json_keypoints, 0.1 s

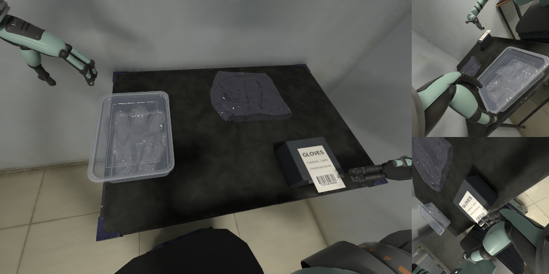R 208 -425 154, 22 96 14, 9 12 -99, 60, tips 13 3 104, 18 76 105, 3 76 106. L 565 118 183, 0 0 -100, 15 99 0, 60, tips 12 -3 104, 18 -76 105, 4 -76 105. Base. Head -20 44. Camera 216 -29 461, 45 -24 -86, -33 -94 10
{"right": {"points": [180.8, -540.9, 137.1, 204.1, -430.0, 193.4, 211.4, -420.3, 114.1], "thumb": [12.7, 2.8, 104.3], "index": [18.2, 75.6, 105.4], "middle": [3.5, 75.6, 105.7]}, "left": {"points": [565.1, 117.9, 303.4, 571.3, 157.9, 183.5, 558.9, 78.8, 183.2], "thumb": [12.4, -3.1, 104.4], "index": [17.9, -75.7, 105.2], "middle": [3.6, -75.7, 105.0]}, "base": [0.0, 0.0, 0.000], "head": [-0.348, 0.767]}

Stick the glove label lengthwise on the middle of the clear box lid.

{"right": {"points": [154.0, -556.0, 141.8, 180.2, -440.8, 187.0, 182.8, -437.7, 107.3], "thumb": [13.4, 3.2, 104.3], "middle": [3.6, 75.7, 105.3]}, "left": {"points": [565.2, 117.8, 303.9, 571.5, 157.9, 184.1, 559.1, 78.8, 183.7], "thumb": [12.6, -3.0, 104.4], "index": [18.1, -75.2, 105.0], "middle": [2.8, -75.9, 104.7]}, "base": [-0.1, 0.0, 0.001]}
